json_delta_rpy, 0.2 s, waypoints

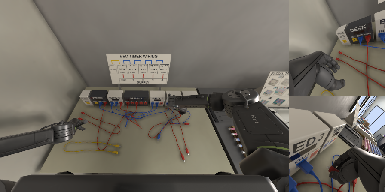R 524 -268 53, 14 2 -99, 12 -99 0, 8, tips 14 28 104, 19 48 106, 3 48 105, -10 43 102, -23 43 91. L 360 380 133, 10 -10 -99, -71 -71 0, 28, tips 13 -19 104, 17 -60 105, 3 -59 105, -11 -60 102, -23 -62 91. Base. Head 0 50. Camera 131 2 705, 64 0 -77, 0 -100 0

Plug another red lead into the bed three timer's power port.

{"right": {"position": {"x": 0.7, "y": -0.5, "z": -2.8}, "rotation": {"roll": -0.1, "pitch": -0.3, "yaw": -1.9}, "grip": 0.00, "thumb": {"thumb_x": 1.4, "thumb_y": 28.4, "thumb_z": -13.6}, "index": {"index_x": -2.1, "index_y": -18.4, "index_z": -8.3}, "middle": {"middle_x": 0.8, "middle_y": -7.8, "middle_z": -3.8}, "ring": {"ring_x": 0.6, "ring_y": -3.6, "ring_z": -1.7}, "little": {"little_x": 0.1, "little_y": 0.8, "little_z": 0.0}}, "left": {"position": {"x": -0.2, "y": -0.5, "z": 0.3}, "grip": 0.35, "thumb": {"thumb_x": -0.1, "thumb_y": -0.1, "thumb_z": 0.0}, "index": {"index_x": 0.9, "index_y": 0.1, "index_z": 0.0}, "middle": {"middle_x": 0.0, "middle_y": -0.4, "middle_z": -0.5}, "ring": {"ring_x": 0.0, "ring_y": -0.1, "ring_z": 0.0}, "little": {"little_x": 0.0, "little_y": -0.1, "little_z": 0.0}}, "base": {"forward": 0.2, "left": 0.8, "turn_left": 0.1}, "head": {"pan": -0.1, "tilt": 0.0}}
